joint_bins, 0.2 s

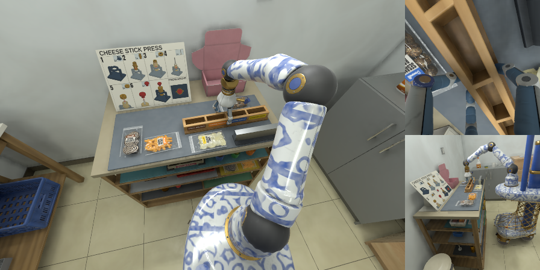R joints 20 41 41 89 -31 61 -107, 565 61 839, 0 -2 -100, -72 69 -1, 52, tips 0 -27 141, 45 25 147, -21 8 140. Torso joints 424. Base. Camera 12 154 1437, 58 2 -82, 4 -100 0

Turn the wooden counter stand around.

128 128 129 126 129 131 127 66 128 128 128 128 128 128 128 128 128 128 128 128 128
